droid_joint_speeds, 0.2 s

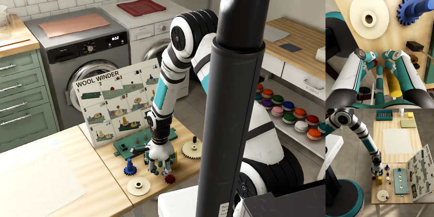R joints -14 45 114 0 20 68, 503 114 48, 0 0 -100, 60 -80 0, 28, tips 0 -22 146, 21 -6 147, 13 17 147, -13 18 147, -21 -7 147. Torso joints 759. Base. Camera -314 341 960, 77 -23 -59, -28 -96 0

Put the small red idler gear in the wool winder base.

[0.15, -0.16, 0.32, 0.00, -0.17, -1.19, 0.82, 0.000, 0.000, 0.000, 0.000, 0.000, 0.000, 0.000, 0.000, 0.000, 0.000, 0.000, 0.000, 0.000, 0.000, 0.000, 0.000, 0.000, 0.000, 0.00]
